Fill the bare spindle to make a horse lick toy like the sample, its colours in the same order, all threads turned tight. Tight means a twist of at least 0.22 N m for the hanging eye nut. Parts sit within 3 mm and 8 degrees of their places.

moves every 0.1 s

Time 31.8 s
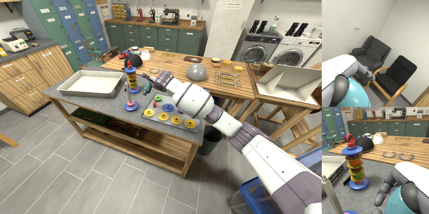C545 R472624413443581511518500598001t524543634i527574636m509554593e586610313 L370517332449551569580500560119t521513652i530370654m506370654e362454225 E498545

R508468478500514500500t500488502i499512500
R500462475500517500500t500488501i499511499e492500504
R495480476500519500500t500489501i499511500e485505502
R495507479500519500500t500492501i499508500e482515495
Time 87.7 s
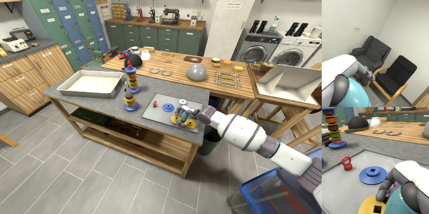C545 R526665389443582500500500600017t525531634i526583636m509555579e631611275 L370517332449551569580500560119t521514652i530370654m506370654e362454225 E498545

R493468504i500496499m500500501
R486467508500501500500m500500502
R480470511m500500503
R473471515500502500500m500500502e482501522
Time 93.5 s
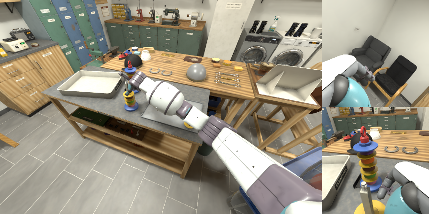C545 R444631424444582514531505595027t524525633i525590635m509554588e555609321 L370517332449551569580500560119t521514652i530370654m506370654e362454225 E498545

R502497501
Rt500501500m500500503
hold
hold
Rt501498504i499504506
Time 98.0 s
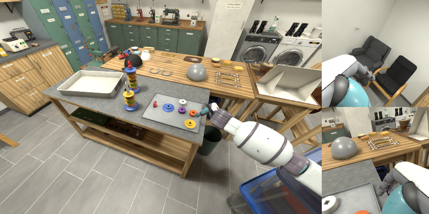C545 R568651392459576550577500564058t521505653i522611654m509555593e641611257 L370517332449551569580500560119t521513652i530370654m506370654e362454225 E498545

R489515515t500506500i500494500
R486520519t500506500i500494500
R486519519t500506500i500494500
R490518514t500505500i500494500
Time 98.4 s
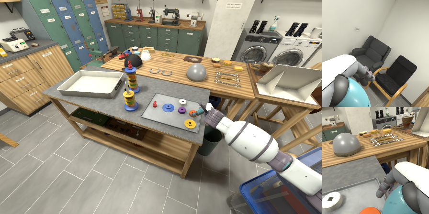C545 R563659399459576550577500564048t521511653i522604654m509555593e633618262 L370517332449551569580500560119t521514652i530370654m506370654e362454225 E498545

R494517508t500505500i500495500e490508505
R497516503t500504500i500495500e494505502
R498514502t500504500i500495500
R499509501t500504500i500495500
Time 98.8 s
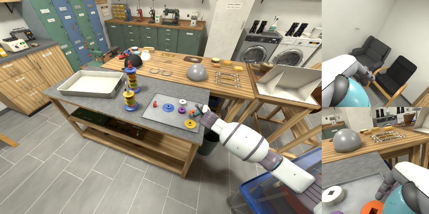C545 R561666402459576550577500564040t521516653i522598654m509555593e629621264 L370517332449551569580500560119t521514652i530370654m506370654e362454225 E498545

Rt500504500i500495500
Rt500499500i500495500
hold
Rt500505500
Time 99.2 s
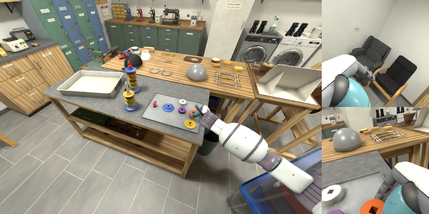C545 R561666402459576550577500564037t521517653i522593655m509555593e629621264 L370517332449551569580500560119t521513652i530370654m506370654e362454225 E498545

Rt501512499i501493499m500499496
Rt501517498i502489498
Rt501514498i502488498m500500496
R500500500t501515498i502486498m500500496
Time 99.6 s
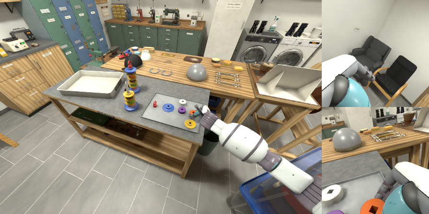C545 R561666402459576550577500564033t521520653i522593654m509554589e629621264 L370517332449551569580500560119t521513652i530370654m506370654e362454225 E498545

Rm500500496
R500498500m500500496
R500489500m500500496
R499479500
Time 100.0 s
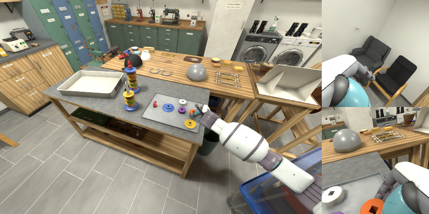C545 R561663402459576550577500564033t521520653i522593654m509554583e629621264 L370517332449551569580500560119t521514652i530370654m506370654e362454225 E498545

R495472500m500500496
R489470501500499500500e502492510
R478472504500496500500e497493515
R466476505500492500500m500501498e492496519
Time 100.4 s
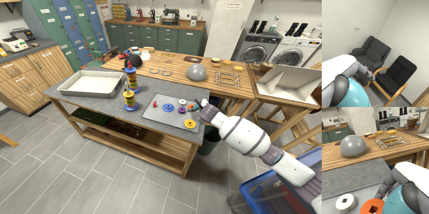C545 R554652403457576549575500567033t521520653i522593654m509554580e630618268 L370517332449551569580500560119t521514652i530370654m506370654e362454226 E498545

R458478507500490500500e488499522
R455478508500488500500e486498524
R454476508500487500500e485496526
R455475508500488500500e484495526
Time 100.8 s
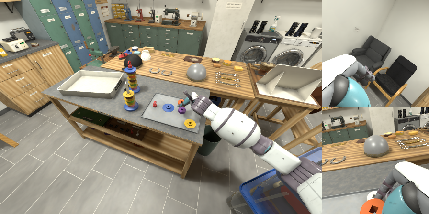C545 R537643406450576542564500577033t521520653i522593654m509555579e624617278 L370517332449551569580500560119t521514652i530370654m506370654e362454225 E498545

R454476508500488500500e483494527
R455474510500487500500
R455475510500487500500
R456475510500488500500
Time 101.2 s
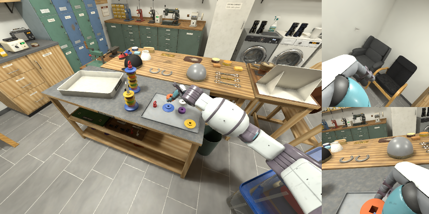C545 R514631410443576530547499588033t521520653i522593654m509555579e616614290 L370517332449551569580500560119t521514652i530370654m506370654e362454225 E498545

R456474509500488500500e480488529
R456473509500487500500e480485530
R456473510500487501500e477486529
R455475510500488501500e475486529
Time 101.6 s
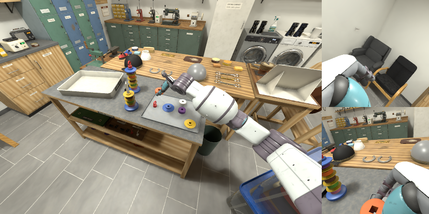C545 R495620414438576519529500596033t521520653i522593654m509555579e607609303 L370517332449551569580500560119t521514652i530370654m506370654e362454225 E498545

R455475511500489500500
R455475511500490500500
R454476512500491500500
R454478512500493500500
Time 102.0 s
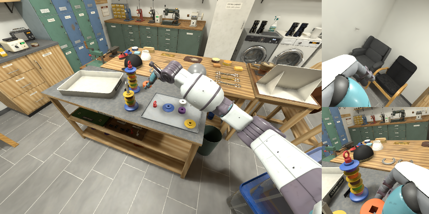C545 R475610419436577510515500599033t521520653i522593654m509555579e593603315 L370517332449551569580500560119t521514652i530370654m506370654e362454225 E498545

R455481512500494500500e464485523
R458484512500495500500e467484520
R468488510500496500500
R478493508500497501500
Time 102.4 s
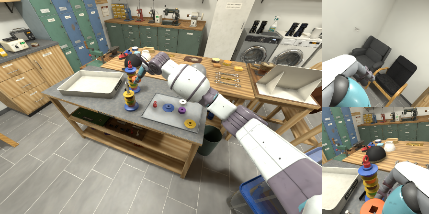C545 R459604423436577505508501600033t521520653i522593654m509555579e579597324 L370517332449551569580500560119t521514652i530370654m506370654e363454225 E498545

R490497504
Rt502515499i501486498
R501499500
hold
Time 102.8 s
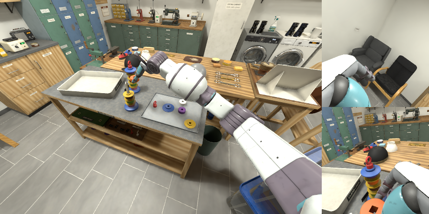C545 R457603424435576504507500600033t522521653i522593655m509555579e576596325 L370517332449551569580500560119t521514652i530370654m506370654e362454225 E498545

R498500500
R489500500
R479500501
R472500502
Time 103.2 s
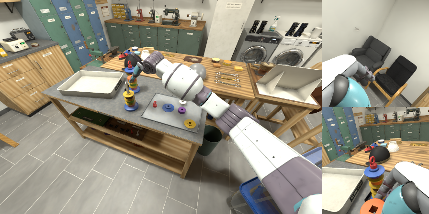C545 R451603425435576504507500600033t522521654i522593655m509555579e572596326 L370517332449551569580500560119t521514652i530370654m506370654e362454225 E498545

R470500502
R476500501e481496505
R484500500e488496503
R491503500e493500501
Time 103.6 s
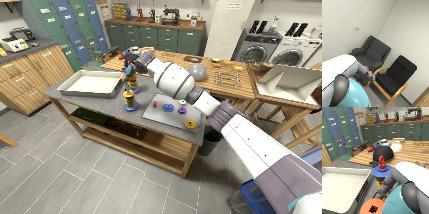C545 R442604425435576504507500600033t522521654i522593655m509555579e564595328 L370517332449551569580500560119t521514652i530370654m506370654e363454225 E498545

R495507500
R498511500
R500511501
R500512500
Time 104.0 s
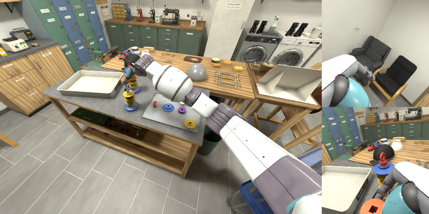C545 R441607425435576504507500600033t522521654i522593655m509555579e563597327 L370517332449551569580500560119t521513652i530370654m506370654e362454225 E498545

R500513500
R500514500
R501517500
R500528500
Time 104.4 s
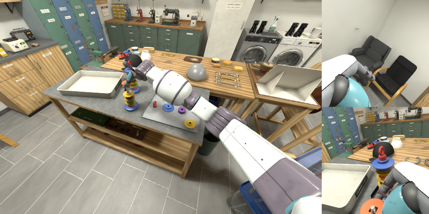C545 R441615425435576504507500600033t523520654i522593655m509555579e562600326 L370517332449551569580500560119t521514652i530370654m506370654e362454225 E498545

R499534500e500512493
R500534500
R500525500
R500518500
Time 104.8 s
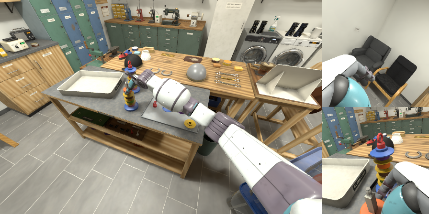C545 R441628425435576504507500600033t522520654i522593655m509555579e562605323 L370517332449551569580500560119t521514652i530370654m506370654e362454225 E498545

R500512500
Rt500514498
R500501500
hold
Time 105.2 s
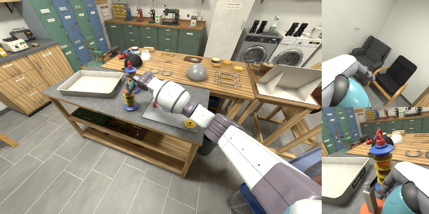C545 R441630425435576505507500600033t522520654i522593655m509555579e562606322 L370517332449551569580500560119t521514652i530370654m506370654e362454225 E498545

hold
R500500500500499500500t500513498i502488499
Rt499503501i500500502m500500502
Rt499486502i500516502m500499507
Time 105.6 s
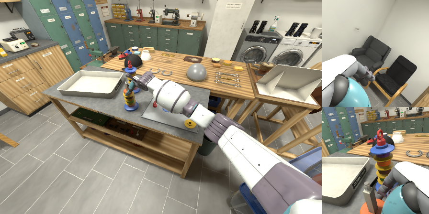C545 R441630425435576504506500600035t521520654i522595656m509555580e562606322 L370517332449551569580500560119t521514652i530370654m506370654e362454225 E498545

Rt500473500i500532498m500499511
Rt500471498i500529497m500499511
Rt501481497m500500507
Rt500489498i500507499m500500504
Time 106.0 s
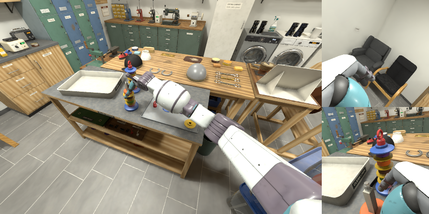C545 R441630425435576504507500600079t522490653i521625654m509554592e562606322 L370517332449551569580500560119t521514652i530370654m506370654e362454225 E498545

Ri500505499
hold
R501499500t500506501i500493501
R507491499t500510501i500488502
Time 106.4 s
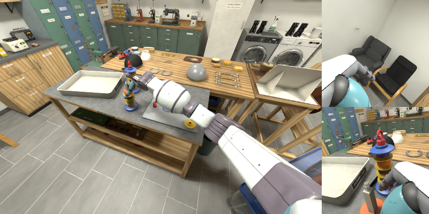C545 R442630425435576504506500600078t522490653i521623655m509554593e562606322 L370517332449551569580500560119t521514652i530370654m506370654e362454225 E498545

R516482499t500512501i500489501
R526473499t500511500i500493499
R533470496t500511500e531489501
R539478491500501500500t500511500i500495499e538493496
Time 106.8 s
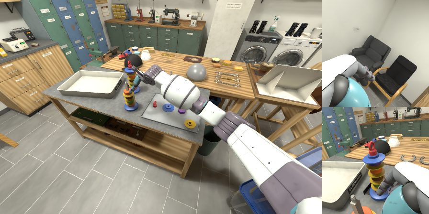C545 R453618424435576505507500600058t522505653i522612655m509554593e571603322 L370517332449551569580500560119t521514652i530370654m506370654e362454225 E498545

R544490486499502500500t500510499i500493500e542501489
R546506480499505500500t500510493i500491496e542511480
R547513477499509499500t502511485i501490491e541515475
R547519475499511499500t502510482i502490485e538517472
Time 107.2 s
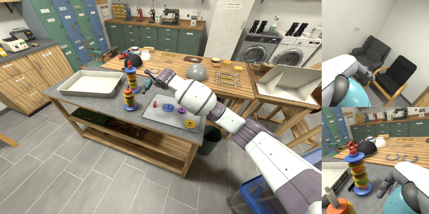C545 R470620416436577510515500599039t522518647i522601651m509554593e589607314 L370517332449551569580500559119t521513652i530370654m506370654e362454225 E498545

R546520474499511499500t501504489i502491484e536517470
R546519475499511499500t500504494i501496492e535515469
R546519475499511499500i501496495e534512469
R546521475499511498500t501504498i500500502e533511468
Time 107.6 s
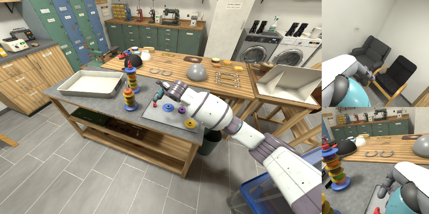C545 R493629405440578520533501594028t524525634i524592636m509554593e604613301 L370517332449551569580500559119t521513652i530370654m506370654e362454225 E498545

R547520475499511498500t500499499i500500498e532509468
R547520475499511499500t500498502i500501500e531507467
R546521475499512499500t500501502i501497498m500500498e529506466
R546520475499512498500t500500499i500499499m500501500e528504467
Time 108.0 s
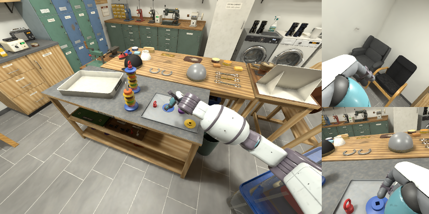C545 R510636395445579528547501588028t524524635i524592636m509554593e617616286 L370517332449551569580500559119t521513652i530370654m506370654e362454225 E498545

R546520475499511498500t500501499i500499500e528502467
R546520475499511499500t501504497i501496498m500500498e527500466
R546519476499512499500t500501500i500499500m500500501e526497466
R546519475499512498500e524495467
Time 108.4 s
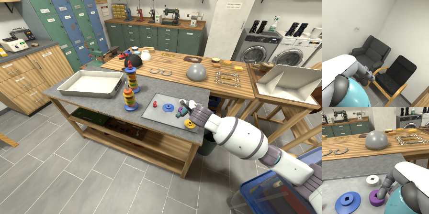C545 R530644385452580536561501579024t524527633i525588634m509554591e629616272 L370517332449551569580500559119t521514652i530370654m506370654e362454225 E498545

R546521475499511498500i500502501e524495467
R544520476499511498500t500499500i500501500e522494468
R540518478499510499500i500501500e519492472
R532512484500508499500e515492479
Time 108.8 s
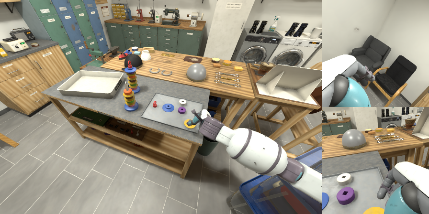C545 R549652375460581543573500568026t524526633i525590635m509555593e639613258 L370517332449551569580500560119t521513652i530370654m506370654e362454225 E498545

R522511488499506499500e510495486
R511506494
hold
hold
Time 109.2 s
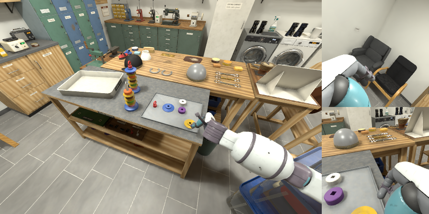C545 R555654372463582544576500565026t524526633i525591635m509555593e641612254 L370517332449551569580500560119t521514652i530370654m506370654e362454225 E498545

hold
R496506505
R492512511
R489517515
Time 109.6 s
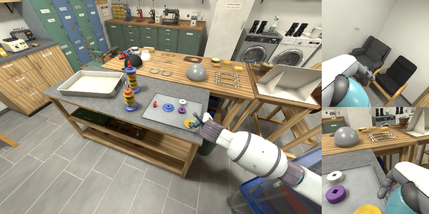C545 R553658375463582544576500565026t524526633i525591635m509555593e639614256 L370517332449551569580500560119t521514652i530370654m506370654e362454226 E498545

R489518516
R490516513
R493513509
R496512505e494505504
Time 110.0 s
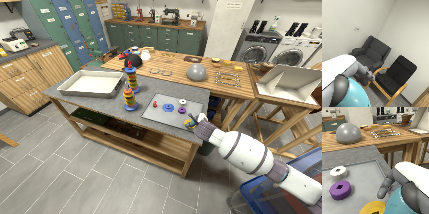C545 R550665380463582544576500565026t524526633i525591635m509555593e633620258 L370517332449551569580500560119t521514652i530370654m506370654e362454225 E498545

R498513503
R499513502
R499512501
R499507501
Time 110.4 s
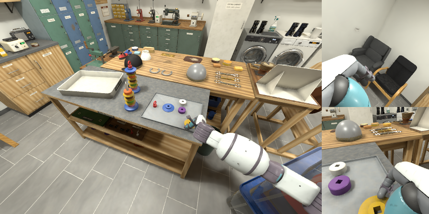C545 R549669380463582544576500565026t525526633i525590635m509555593e631621259 L370517332449551569580500560119t521514652i530370654m506370654e362454225 E498545

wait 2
R500502500
Rt500502500i500499500
Rt499505500i500495500
hold
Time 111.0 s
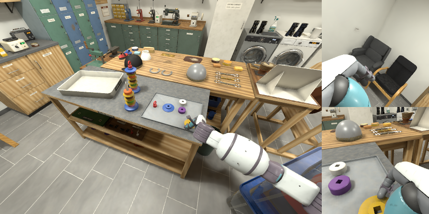C545 R549669381463582544576500565024t525527633i525589635m509555593e631622259 L370517332449551569580500560119t521514652i530370654m506370654e362454225 E498545

Ri500496500
Rt499502500i500496500
Rt499497501i500496501
Ri500496501
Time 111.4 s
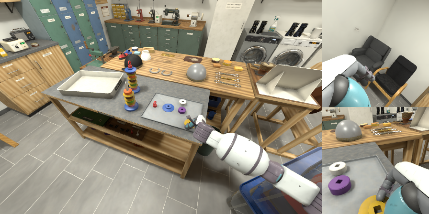C545 R549669381463582544576500564019t525530633i526583635m509555593e631622259 L370517332449551569580500560119t521514652i530370654m506370654e362454225 E498545

Rt499500500i500499500m500500499
Rt499504499i500500499m500500496
R499502500
Rt499504499i500497499m500500496
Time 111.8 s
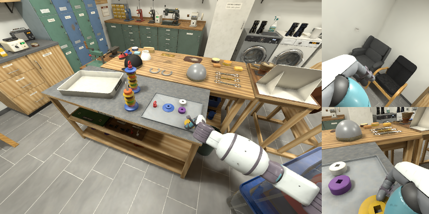C545 R549669381463582544576500564018t525531633i525584635m509555590e631622259 L370517332449551569580500560119t521514652i530370654m506370654e362454225 E498545

R500502500m500500496
Rm500500496
Ri501495499m500500496
Rt500504499m500500497
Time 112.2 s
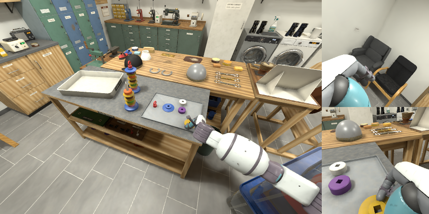C545 R549669381463582544576500565017t525531633i526584635m509555585e631622259 L370517332449551569580500560119t521514652i530370654m506370654e362454225 E498545

Ri501494498m500500497
Rm500500497
R500499500t499505499i501493498m500500497
R500490500
R499479501t499504498i500494498m500501497
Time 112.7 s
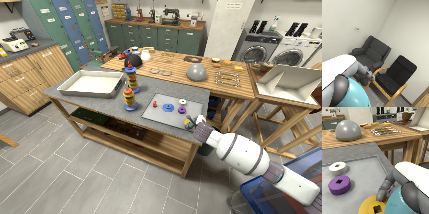C545 R549668380463582544576500564017t525531634i526583635m509555581e631621259 L370517332449551569580500560119t521514652i530370654m506370654e362454225 E498545

R497470503t500503499i500497499m500501498
R493466505t500502499m500501500e499493514
R487466511m500499502e493495521
R480466517m500499503e486499526
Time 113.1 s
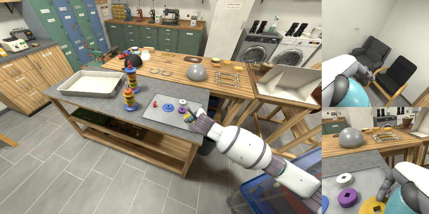C545 R547656382463582544576500565018t524531634i525583635m509556580e631619264 L370517332449551569580500560119t521514652i530370654m506370654e362454225 E498545

R474465522500499500500e479502532
R471462525e475501536
R469461525500499500500e473499539
R469460525500499500500e471496539
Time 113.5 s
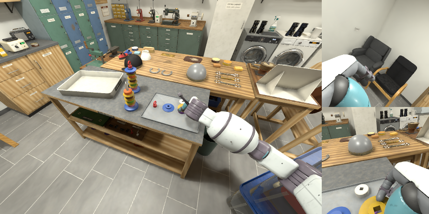C545 R534638393462581544576500565017t524531634i525583635m509555582e621619279 L370517331449551569580500560119t521514652i530370654m506370654e362454225 E498545

R468461525500498500500e469495539
R467460526e468492538
R465464523500499500500e465491538
R461466522500499499500e463490537
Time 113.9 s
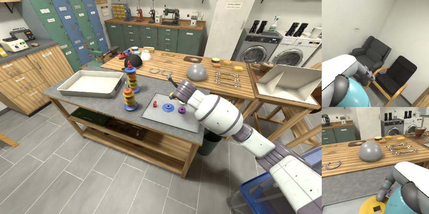C545 R520621404461582543574500567017t524531634i525583635m509555582e607616296 L370517332449551569580500560119t521514652i530370654m506370654e362454225 E498545

R457471519500499499500m500500501e460491535
R454472517501499500500e458490532
R451476514501499500500e457491529
R449481511500499500500e455491526
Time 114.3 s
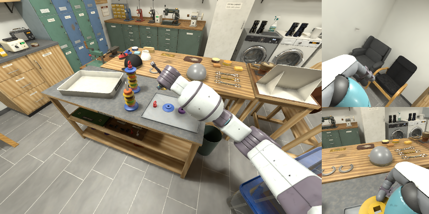C545 R503611411461582542573500568017t524531634i525583635m509555583e589612310 L370517332449551569580500560119t521514652i530370654m506370654e362454225 E498545

R446487507500499500500e454492522
R445489505501499500500m500500499e455492519
R444495502e455494515
R445499499500499500500t501502499e455496512
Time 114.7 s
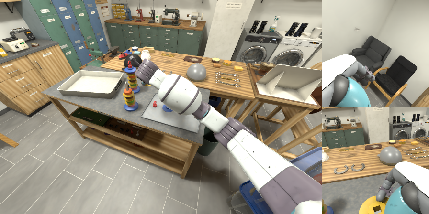C545 R477606414461582542572499569017t524531634i525583635m509555582e569608319 L370517332449551569580500560119t521514652i530370654m506370654e362454225 E498545

R446500497e456496509
R450501497500499500500e459496506
R460501498t500502499e468496504
R473501498501499501500e479497502
